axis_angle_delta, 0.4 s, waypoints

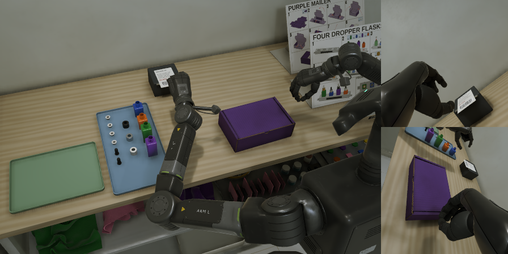R 494 -152 951, 3 2 -100, 52 85 3, 0, tips 16 43 121, 20 55 123, 4 58 124, -12 62 122, -28 64 109. L 712 239 967, 79 -9 -61, -59 16 -79, 20, tips 15 -23 125, 15 -71 126, 6 -44 74, -10 -41 66, -21 -39 59. Base. Camera -247 601 1838, 62 -27 -73, -38 -93 2

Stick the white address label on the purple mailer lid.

right position: 0.6 -1.8 0.0; rotation: -0.03 0.06 1.00 16.0; gripper: 1.4; thumb: -0.1 -1.1 0.4; index: 0.1 0.6 0.2; middle: 0.0 0.3 0.2; ring: 0.0 0.0 0.0; little: 0.0 0.0 0.0
left position: 5.1 0.1 -5.9; rotation: -0.50 -0.51 0.70 10.0; gripper: 1.9; thumb: 0.0 0.0 0.0; index: 0.0 0.0 0.0; middle: 0.1 0.0 0.0; ring: 0.0 0.0 0.0; little: 0.0 0.0 0.0
